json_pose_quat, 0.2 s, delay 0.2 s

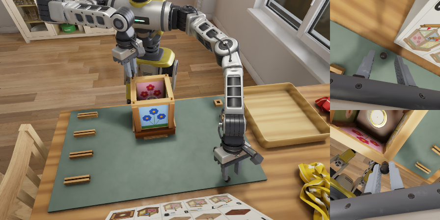R 368 52 254, 0 0 -100, 91 -41 0, 17. L 621 485 75, 28 20 -94, 58 -81 0, 41. Base. Camera 942 319 732, -64 -15 -75, -22 98 0
{"right": {"position": [0.368, 0.052, 0.254], "rotation": [0.000, -0.839, -0.544, 0.000], "gripper": 0.017}, "left": {"position": [0.621, 0.485, 0.075], "rotation": [0.051, -0.937, -0.303, -0.164], "gripper": 0.041}, "base": [0.000, 0.000, 0.000]}

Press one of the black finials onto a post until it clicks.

{"right": {"position": [0.368, 0.052, 0.246], "rotation": [0.000, -0.839, -0.544, -0.001], "gripper": 0.001}}
